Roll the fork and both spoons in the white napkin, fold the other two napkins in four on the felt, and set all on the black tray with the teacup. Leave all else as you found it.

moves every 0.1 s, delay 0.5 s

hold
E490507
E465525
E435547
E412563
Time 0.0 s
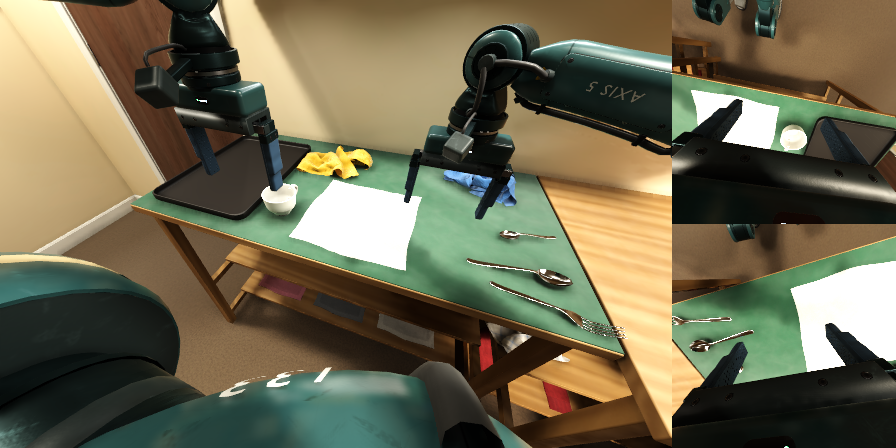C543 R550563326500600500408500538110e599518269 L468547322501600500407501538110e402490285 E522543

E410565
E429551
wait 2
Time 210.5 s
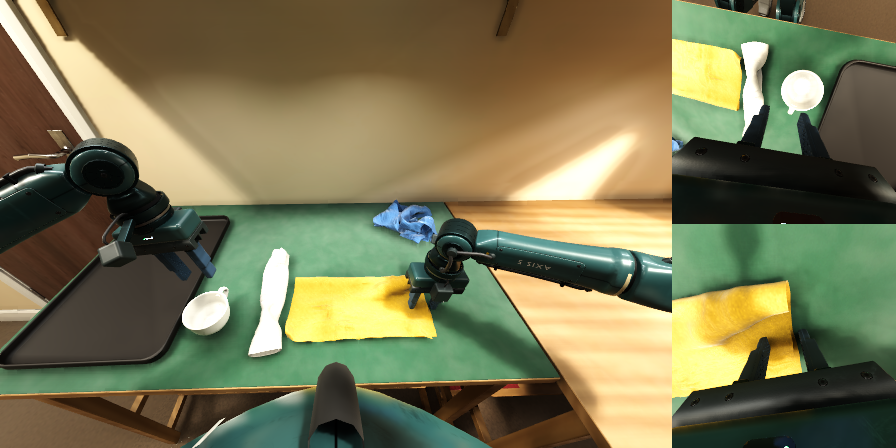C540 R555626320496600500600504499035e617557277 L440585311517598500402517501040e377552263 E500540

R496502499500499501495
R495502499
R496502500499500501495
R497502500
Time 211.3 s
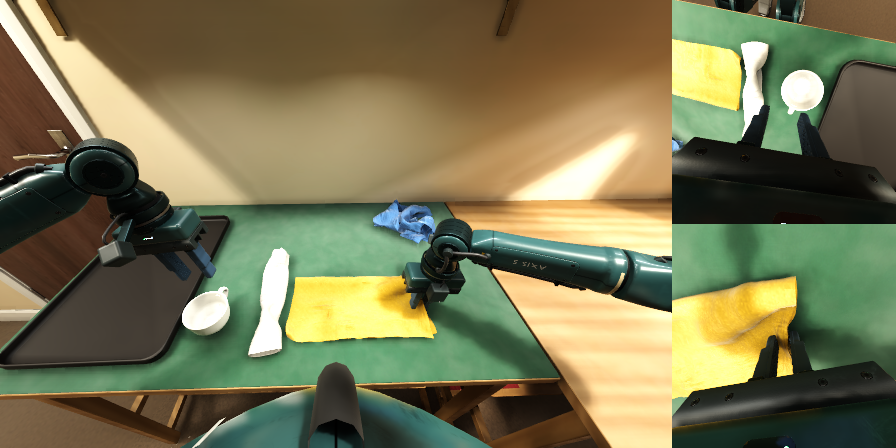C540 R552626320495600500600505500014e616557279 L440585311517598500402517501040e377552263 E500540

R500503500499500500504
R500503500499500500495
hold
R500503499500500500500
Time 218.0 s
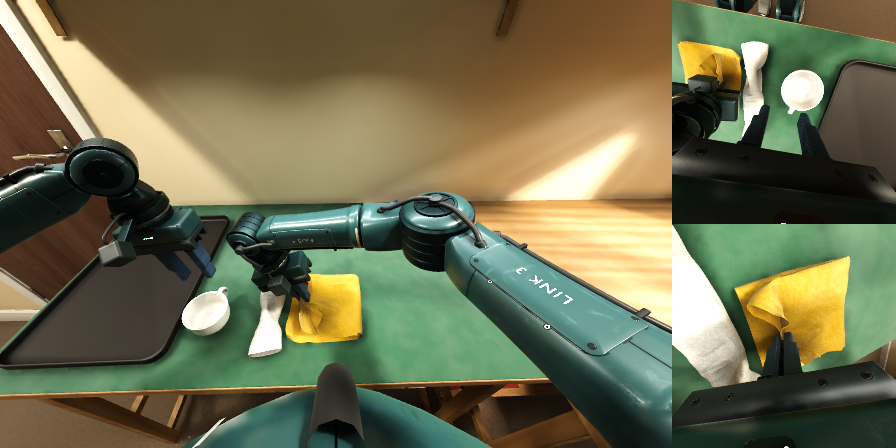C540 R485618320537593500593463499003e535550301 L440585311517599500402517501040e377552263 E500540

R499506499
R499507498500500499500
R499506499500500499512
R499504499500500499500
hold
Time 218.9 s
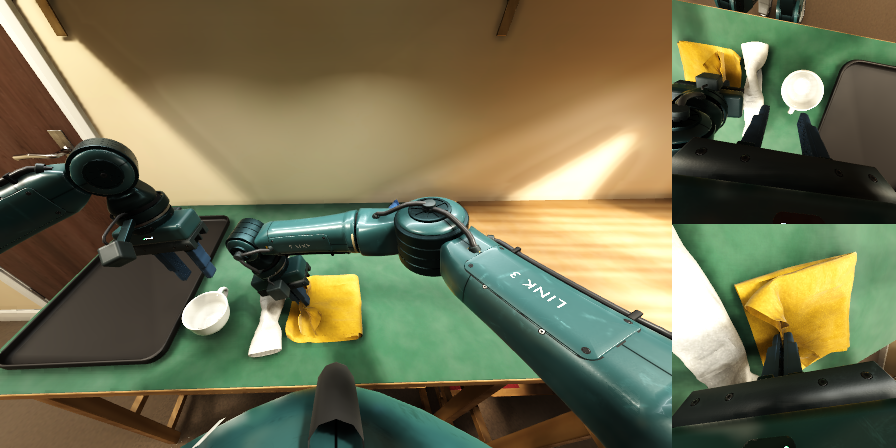C540 R485621320539592499592461499014e533551300 L440585311517599500402517501040e377552263 E500540

R493500499500500502500
R491500498500500504500
R491500498500500505500
R491500498500500505500
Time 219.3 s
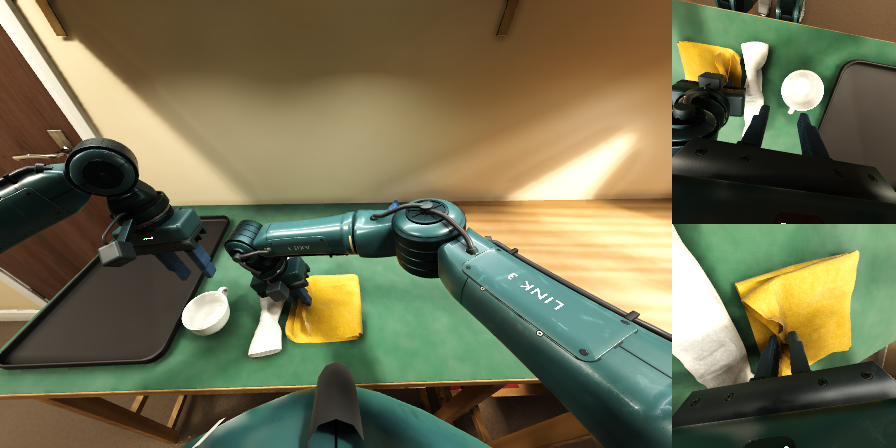C540 R484621320539592499592461499015e533551300 L440585311517598500402517501040e377552263 E500540

R493500498500500505500
R495499498500500506500
R498496498500500506500
R499492497500500506500
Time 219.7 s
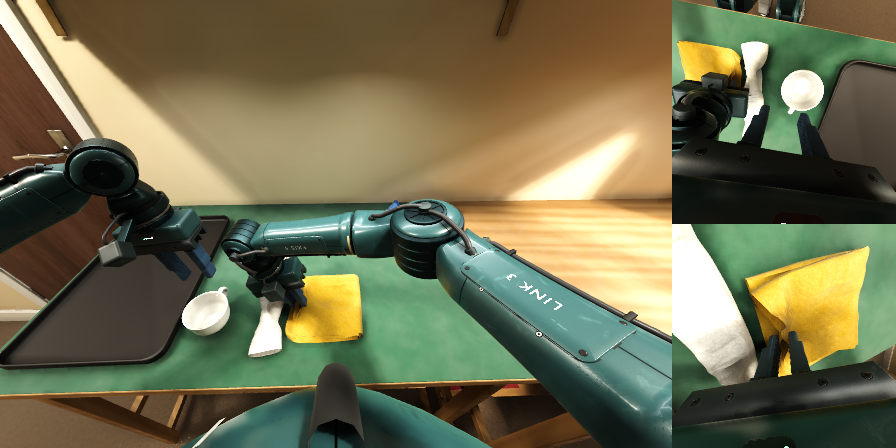C540 R481621319534594500594466499015e532552300 L440585311517598500402517501040e377552263 E500540

R500486497500500507500
R501480497500500508500
R501479498500500508500
R501480498500500507500
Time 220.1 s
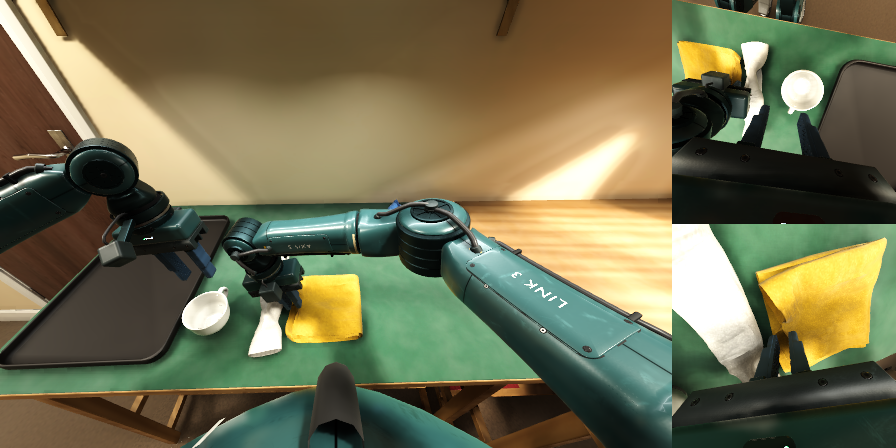C540 R479621318526597500597474499015e536551301 L440585311517598500402517501040e377552263 E500540

R501484498500500505500
R500489498499500503500
R500494500499500502500
hold
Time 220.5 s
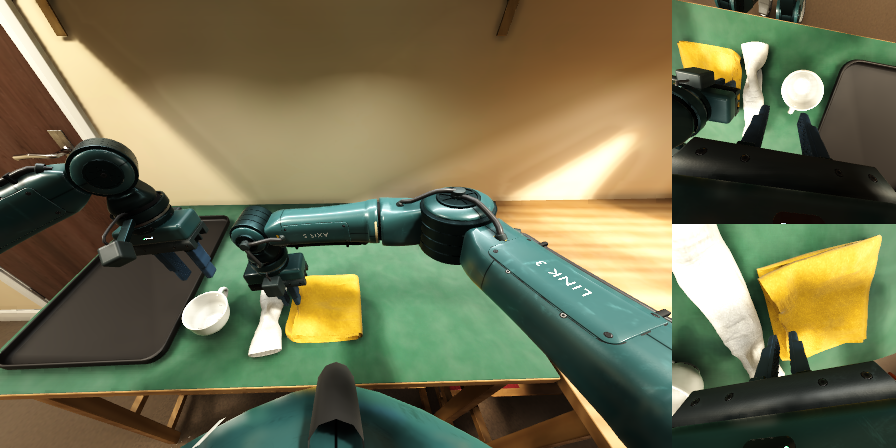C540 R479613317514599500599486500015e544548304 L440585311517598500402517501040e377552263 E500540

hold
hold
B500498500
B500494500
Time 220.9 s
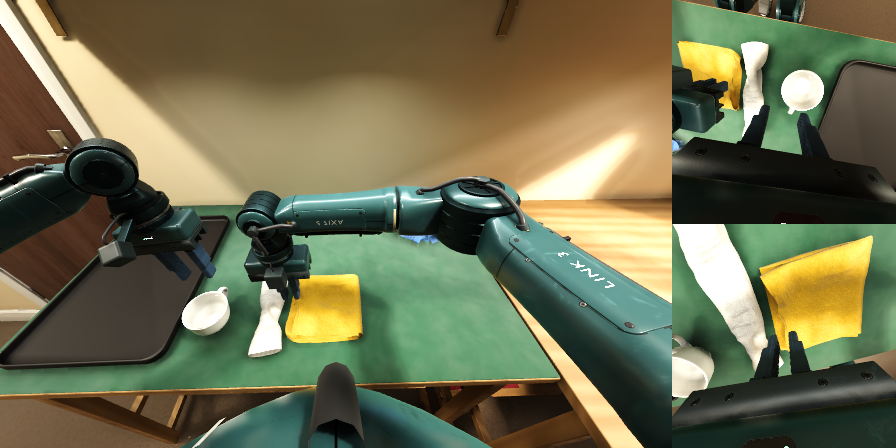C540 R479608316509600500600491500015e548545305 L440585311517598500402517501040e377552263 E500540

B501488500
B502481500
L501500500 B502475500
B502471500
B502468500
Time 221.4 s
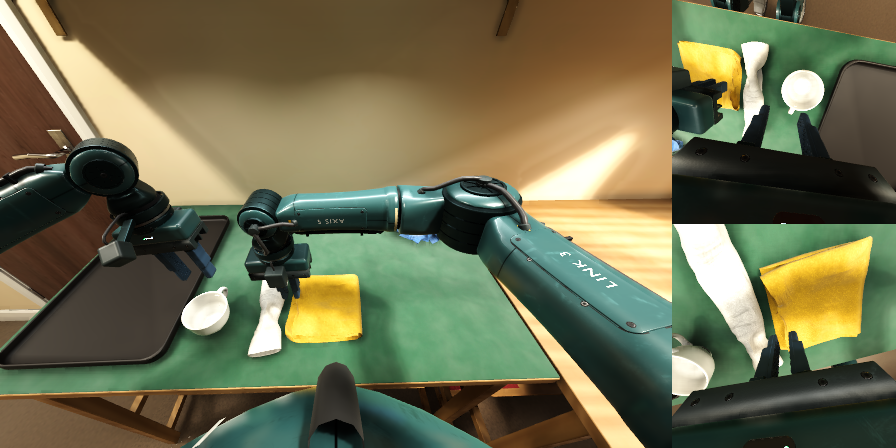C540 R479608316509600500600491500015e548545305 L440586311517598500402517501040e377552263 E500540

B502467500
B502466500
B502467500
B502470500
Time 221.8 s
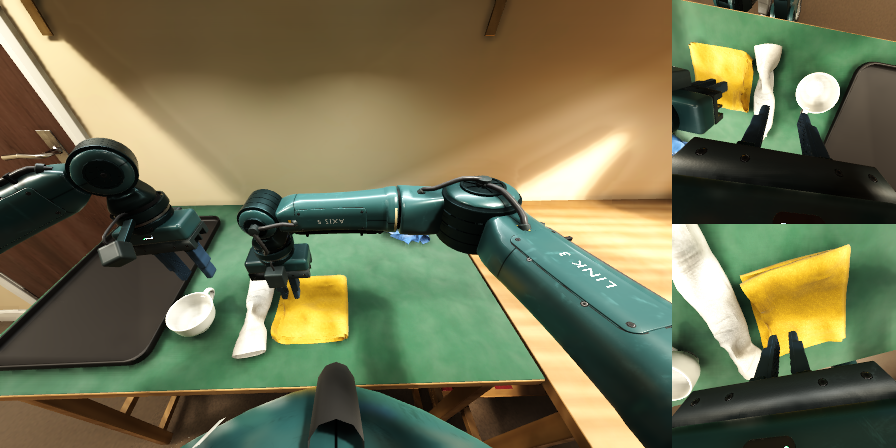C540 R479608316509600500600491500015e548545305 L440585311517598500402517501040e377552263 E500540

B502474500
B502479500
B501484500
B500490500
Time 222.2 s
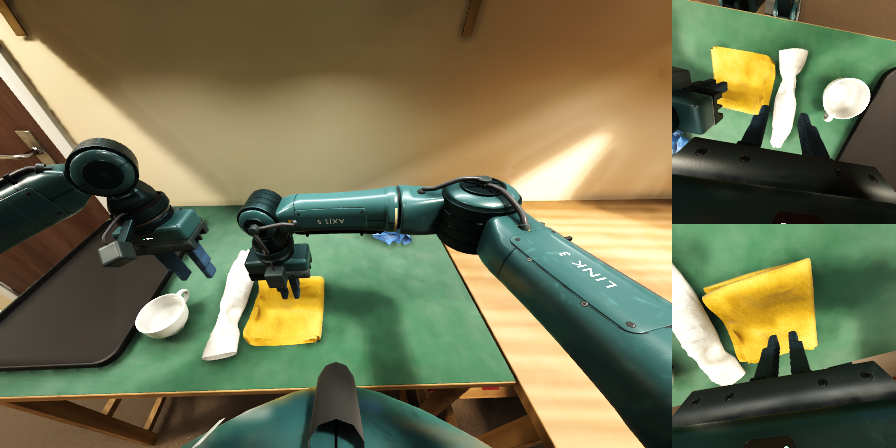C540 R479608316509600500600491500015e548545305 L440585311517599500402517501040e377552263 E500540

hold
hold
hold
hold
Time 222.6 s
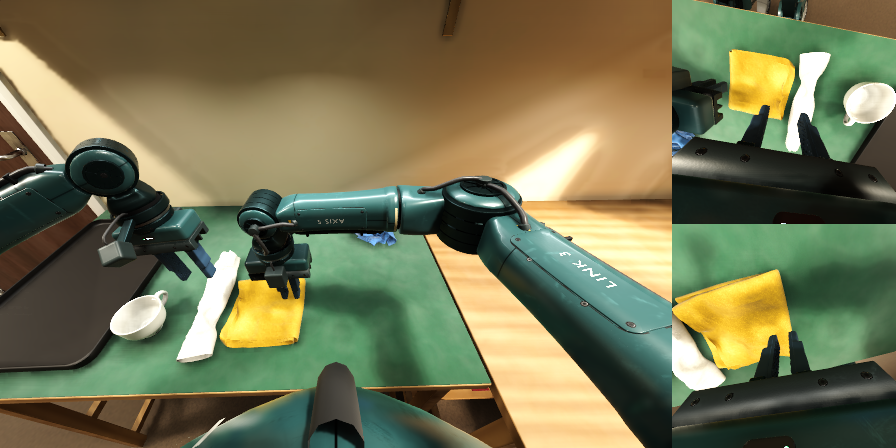C540 R479608316508600499600492500015e548545305 L440585311517599500401517501040e376552263 E500540

hold
R501500501 L501500500499499499500
R502500502500499500500 L502499500499498498500
R504500504500498500500 L503498501498496497500
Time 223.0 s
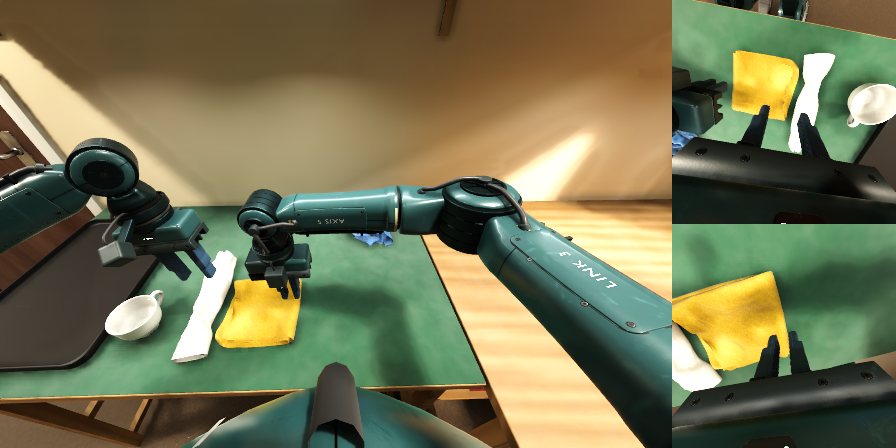C540 R479608316509600500600491500015e548545305 L440586311517598500402517501040e377552263 E500540

R506499505500497500500 L504498501497494496500
R508499507500497501500 L506498501496492494500
R510499508500496501504 L507498501495491493500
R512499510500495500500 L508497502495490493500
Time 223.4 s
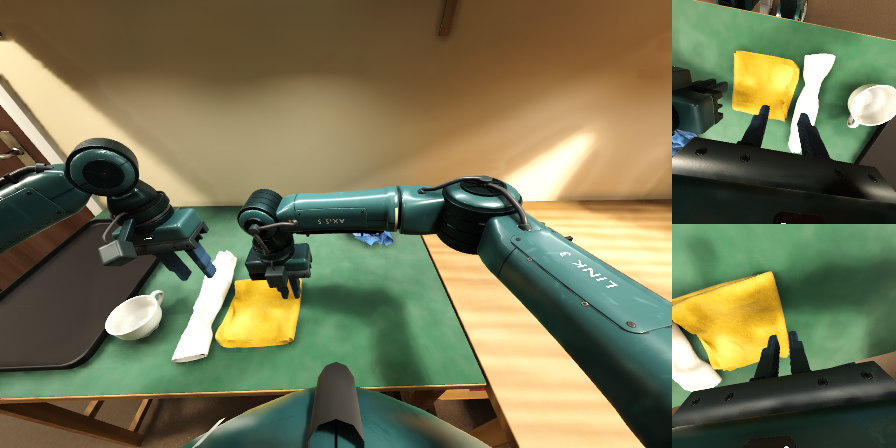C540 R479608317509600500600491500015e548545305 L441585311519598499402519500040e377552263 E500540

R513499511500495500500 L509497502495488492500
R514500512500494500500 L509497502495487491500
R516499514500493501500 L509496502495486491500
R517499515500493501500 L510497502495486491500
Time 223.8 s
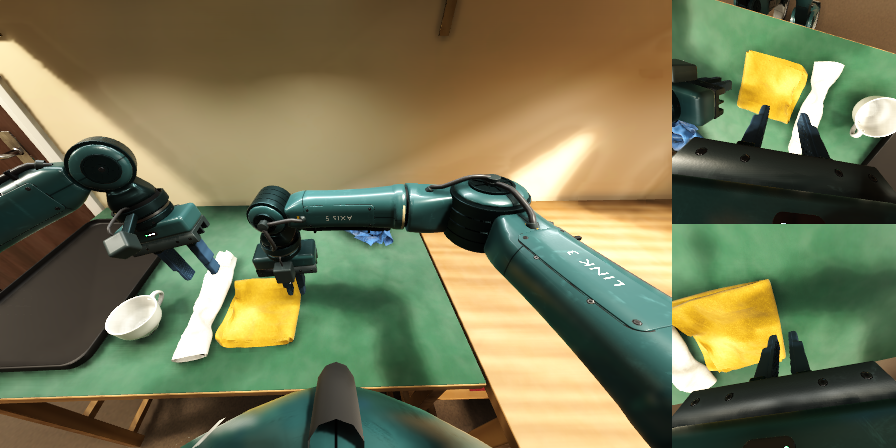C540 R483607319508600500600492505016e552545305 L443584312527596496404526487040e377553263 E500540

R518499515500493501500 L510497502495486491500
R519499516500492501500 L510497502495486491500
R519498517500491501504 L510498502495486492500
R520498518500491500500 L509499501494487493500
